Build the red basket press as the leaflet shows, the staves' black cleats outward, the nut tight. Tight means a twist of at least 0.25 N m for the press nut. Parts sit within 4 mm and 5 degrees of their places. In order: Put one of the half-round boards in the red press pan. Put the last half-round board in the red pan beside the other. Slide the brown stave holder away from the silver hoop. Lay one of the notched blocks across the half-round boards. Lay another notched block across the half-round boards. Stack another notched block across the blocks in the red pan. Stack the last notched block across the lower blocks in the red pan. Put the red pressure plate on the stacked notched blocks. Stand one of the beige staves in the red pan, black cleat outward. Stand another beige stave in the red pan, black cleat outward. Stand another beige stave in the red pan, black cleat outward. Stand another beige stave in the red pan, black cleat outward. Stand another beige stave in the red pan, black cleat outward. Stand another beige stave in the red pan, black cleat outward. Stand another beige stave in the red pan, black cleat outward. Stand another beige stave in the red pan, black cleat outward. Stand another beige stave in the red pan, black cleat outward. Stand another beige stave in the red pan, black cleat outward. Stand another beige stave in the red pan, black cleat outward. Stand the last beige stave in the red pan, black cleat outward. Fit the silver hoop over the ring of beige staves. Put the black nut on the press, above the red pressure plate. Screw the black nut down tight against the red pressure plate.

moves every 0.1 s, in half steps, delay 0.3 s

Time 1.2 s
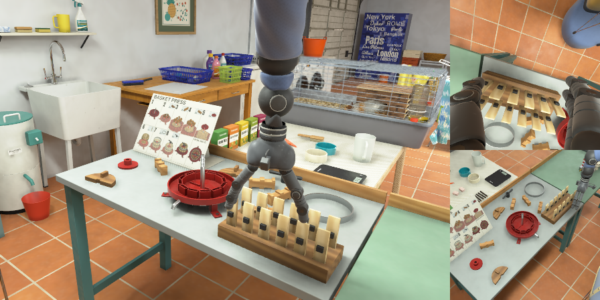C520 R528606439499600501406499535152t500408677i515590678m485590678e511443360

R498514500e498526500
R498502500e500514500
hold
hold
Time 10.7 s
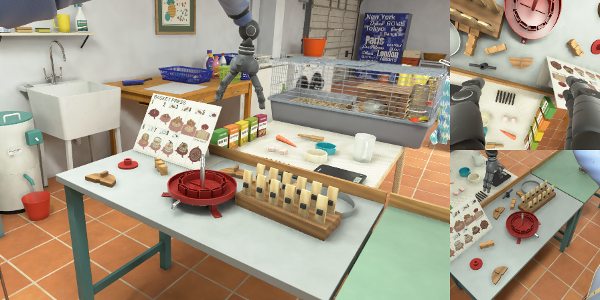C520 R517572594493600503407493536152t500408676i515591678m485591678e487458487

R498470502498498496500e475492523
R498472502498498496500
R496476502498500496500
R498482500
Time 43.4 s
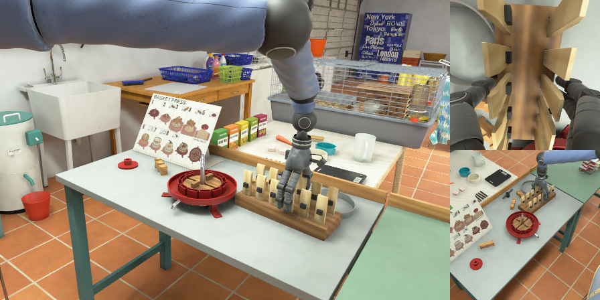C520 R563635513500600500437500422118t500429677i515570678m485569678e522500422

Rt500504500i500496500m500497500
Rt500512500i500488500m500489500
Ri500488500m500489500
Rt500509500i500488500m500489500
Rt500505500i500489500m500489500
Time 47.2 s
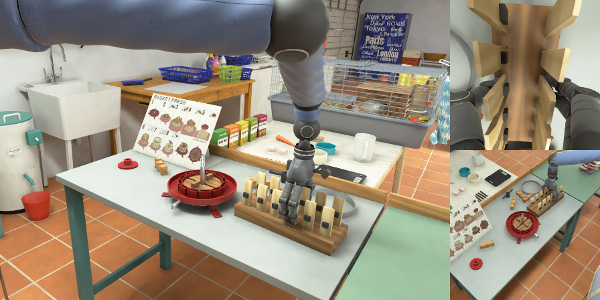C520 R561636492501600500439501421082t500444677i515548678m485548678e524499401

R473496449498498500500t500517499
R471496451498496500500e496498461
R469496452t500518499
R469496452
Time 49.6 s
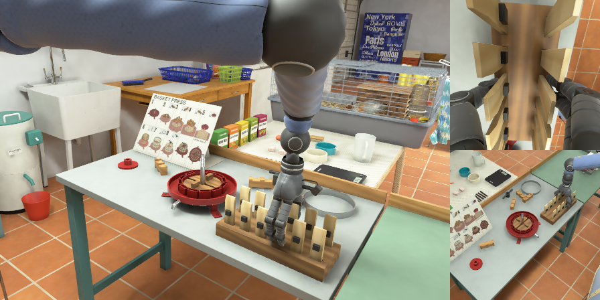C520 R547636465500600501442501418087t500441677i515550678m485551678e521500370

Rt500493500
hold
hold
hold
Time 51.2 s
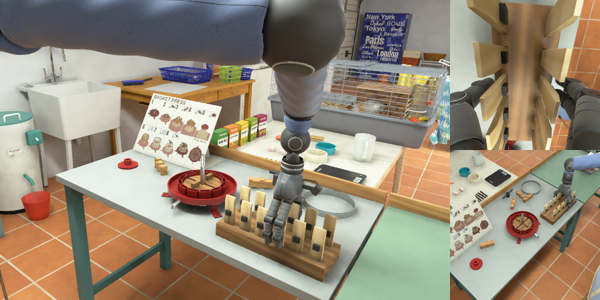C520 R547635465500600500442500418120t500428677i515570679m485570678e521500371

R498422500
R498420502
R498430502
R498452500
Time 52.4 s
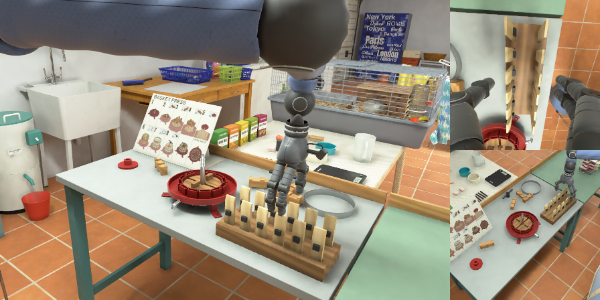C520 R547611466500600500442500418120t500428677i515570679m485570678e519499364

hold
hold
R498496498
hold
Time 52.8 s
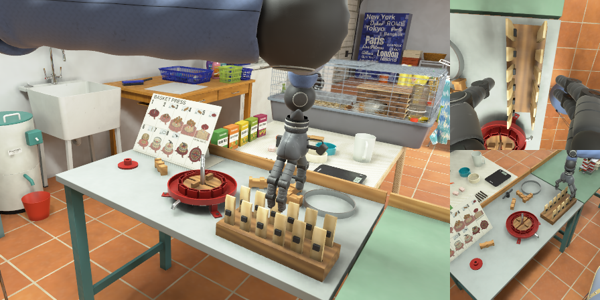C520 R547608466500600500442501418120t500428677i515570679m485570678e519498363

hold
hold
B502500497
B510500488
B521499475
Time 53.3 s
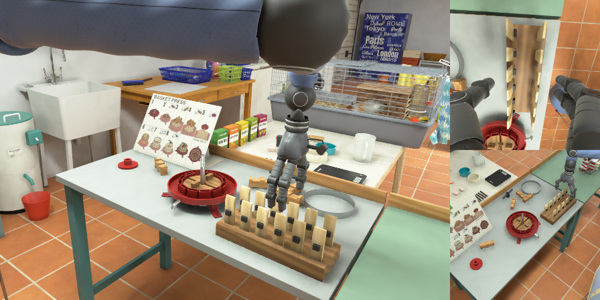C520 R547608466500600500442500418120t500428677i515570679m485570678e519498363

B531498463
B539497453
B546496444
B550495439
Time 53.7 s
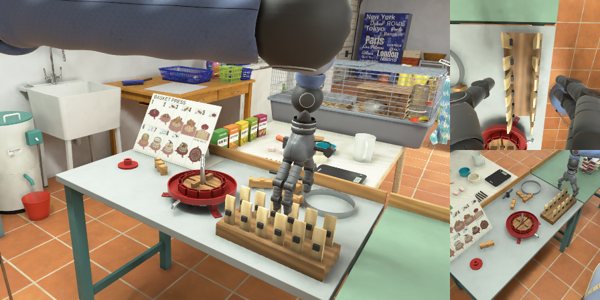C520 R552607459500600500438501421120t500428677i515570679m485570678e520498360

B553495436
B552496438
B547496443
B542496449
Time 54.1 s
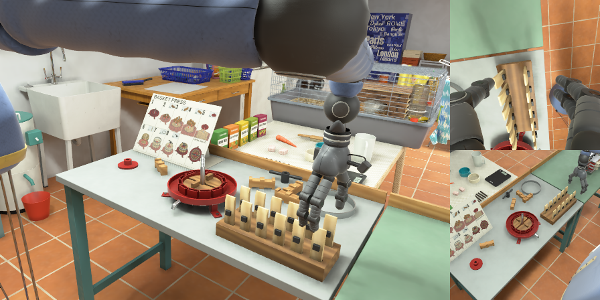C520 R568608438500600500426500433120t500428677i515570679m485570678e519498347

B535497458
B526499469
B514500483
hold
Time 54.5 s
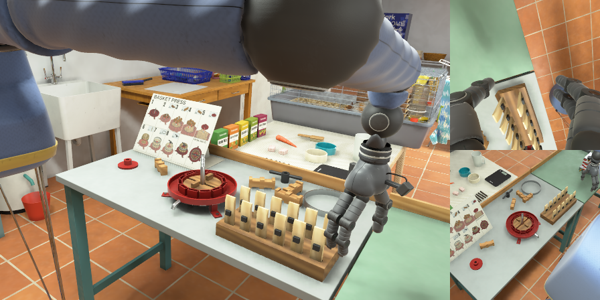C520 R579608415500600500416500446120t500428677i515570679m485570678e515498332

hold
hold
hold
hold
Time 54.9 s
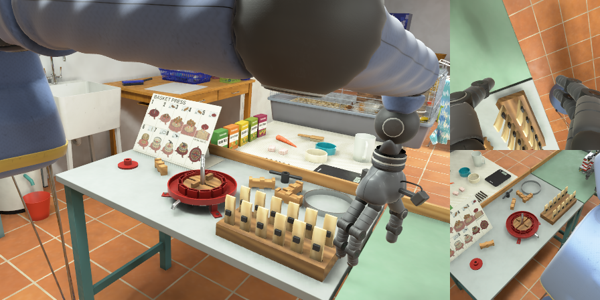C520 R581607409500600500414500449120t500428677i515570679m485570678e513499326

hold
hold
hold
R495496506t500499500i500501500m500501500
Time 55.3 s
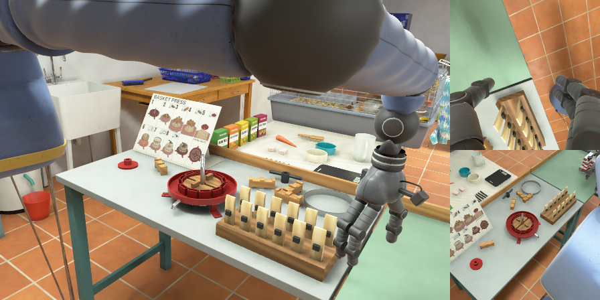C520 R581608409500600500414500449120t500428677i515570679m485570678e514498327

R492498517500502500500
R487498545500504500500
R480500570500508500500
R473502598500510500500
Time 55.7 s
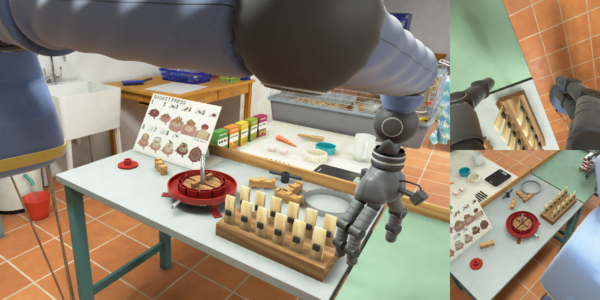C520 R581608410500600500414500449121t500427677i515570679m485571678e514498327

R470502613500512500500
R469500621500512500500
R469502621500514500500e551486588
R467502623500514500500e550488592
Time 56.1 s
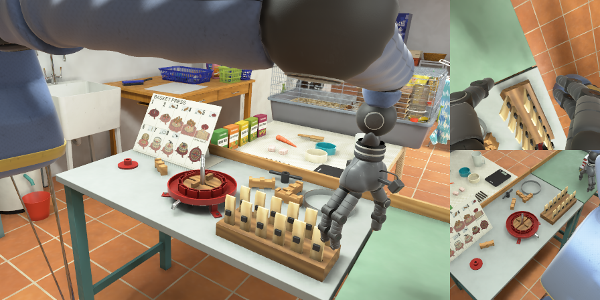C520 R577609426500600500411500455121t500427677i515571679m485571678e520497335

R467502623500512498500e546492594
R467502623502512500500e542496595
R469500623502514500500e540498599
R469502623500514500500e537500603
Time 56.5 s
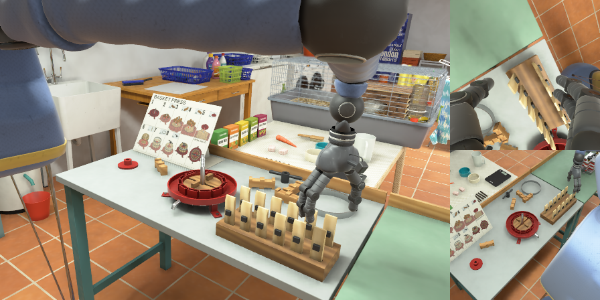C520 R570610452500600499407500464121t500427677i515571679m485571678e531494353

R467504623500512500500e533496606
R467508623502512500500e528482614
R469510621502512500500e523482619
R469516621500512498500
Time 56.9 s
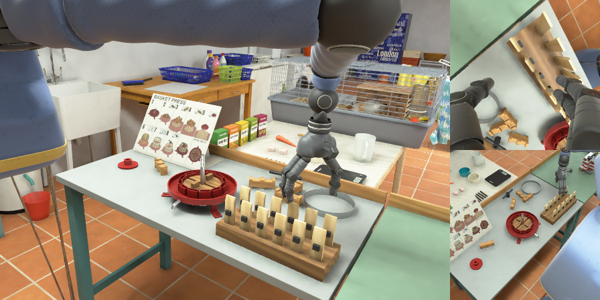C520 R564611479500600499404500474121t500427677i515571679m485571678e539493376

R467526615500512498500
R469528617502512500500
R471528618502512500500e504524613
R469530619502512498500e497526616
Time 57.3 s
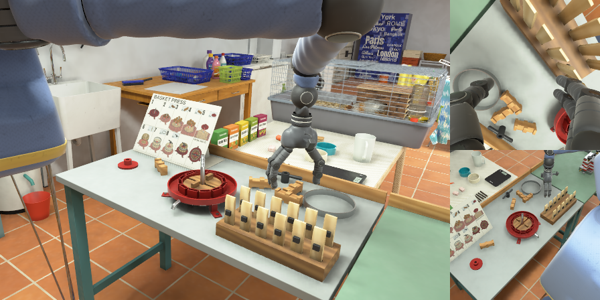C520 R557615505500600499402500483121t500427677i515571679m485571678e544490401

R467530617502514498500e493526616
R467532617500514498500
R469526621502512498500
R467534615502512498500
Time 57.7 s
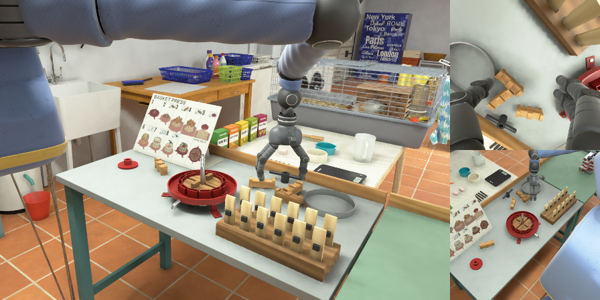C520 R551622530500600500400500492121t500427677i515571679m485571678e545495426

R470534605502512498500
R476534588500510498500
R483532563500506498500
R490520533e486514539
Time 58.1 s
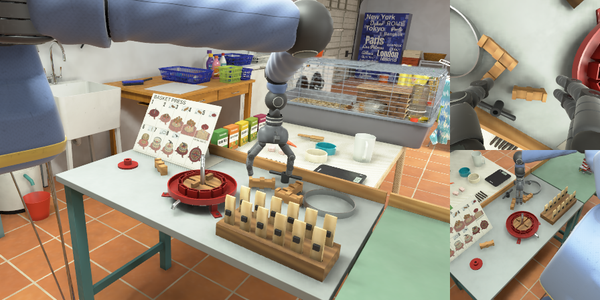C520 R544629554500600500400500502121t500427677i515571679m485571678e541501451

R495510511e494508517
R498500502502500500500
R498496500
hold
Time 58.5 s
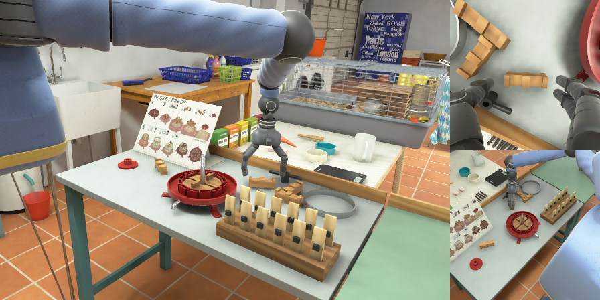C520 R542636566500600499400500505121t500427677i515571679m485571678e536507466

hold
hold
hold
hold
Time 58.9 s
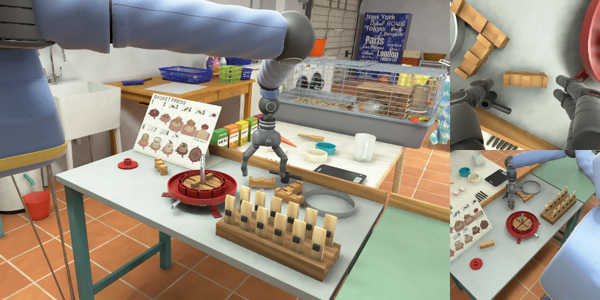C520 R541636566500600500400500505121t500427677i515571679m485571678e536507466

R498496498
hold
R498498498
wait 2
R496502502
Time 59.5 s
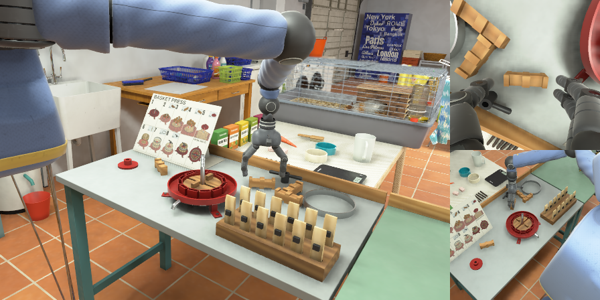C520 R542636566500600500400500505121t500427677i515571679m485571678e536507466

R496510502
R496514502
R496514502
R496518502
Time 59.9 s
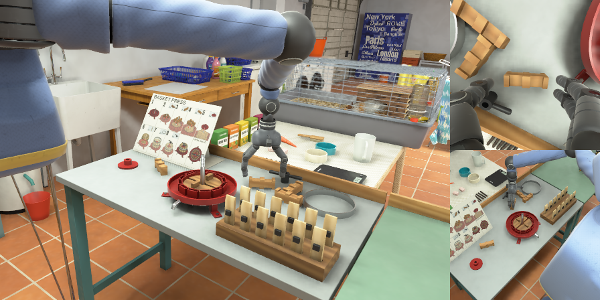C520 R542636566500600500400500505121t500427677i515571679m485571678e536507466

R496522500
R498522500
R498516500
R496508500
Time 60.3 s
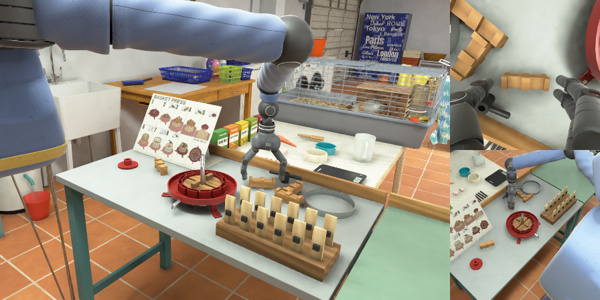C520 R541640566500600500400500505121t500427677i515571679m485571678e535510467

hold
R496498500
hold
hold
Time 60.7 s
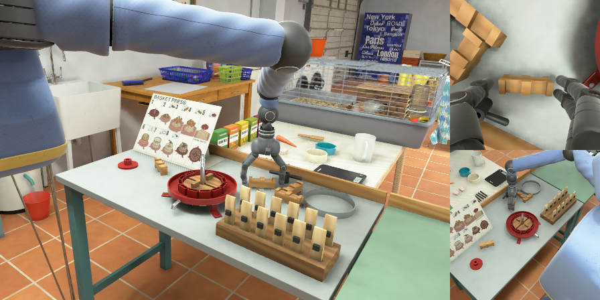C520 R541645566500600500400500505121t500427677i515571679m485571678e535512468

hold
Rt500509500i500493500m500492500
Rt500513500i500490500m500489500
Ri500490500m500489500
Rt500507500i500496500m500496500
Ri500496500m500496500
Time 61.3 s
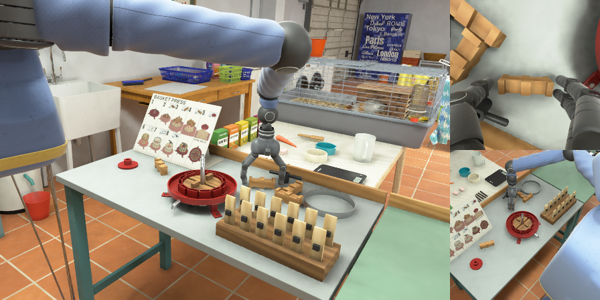C520 R541645566500600500400500505115t500431677i515568679m485568678e535513467

Rt500495500i500498500m500497500
Rt500503501i500492500m500491500
Rt500513501i500487500m500486500
R498494500t500517500i500486500m500486500
